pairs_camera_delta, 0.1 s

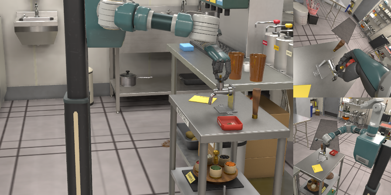R 311 -86 1987, 0 96 30, 69 21 -69, 18, tips 15 30 124, 24 62 125, 6 64 125, -10 43 56, -22 42 51. Base. Camera 652, 1 -96 -30

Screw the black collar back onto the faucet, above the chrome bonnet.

position x=+0 y=+1 z=-1 rotation rx=-0.7 ry=+27.7 rz=+8.7 grip=-15 thumb thumb_x=+3 thumb_y=+12 thumb_z=-3 index index_x=-1 index_y=-8 index_z=-2 middle middle_x=+0 middle_y=-6 middle_z=-2 ring ring_x=+0 ring_y=+0 ring_z=+0 little little_x=+1 little_y=-1 little_z=+1 | base forward=+0 left=+0 turn_left=+0.0
